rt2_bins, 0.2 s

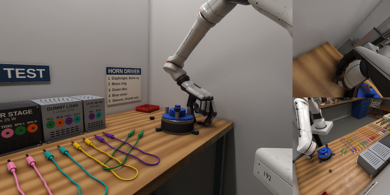R 195 -506 821, 0 1 -100, -87 50 1, 32, tips 21 40 177, 33 93 178, 9 93 178, -14 57 94, -30 55 85. Base. Camera 422 260 1038, 4 -99 -14, -100 -4 0

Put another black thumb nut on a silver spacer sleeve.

0 128 128 128 128 128 128 220 129 132 128 128 120 127 128 120 128 128 128 128 128 128 128 128 128 128
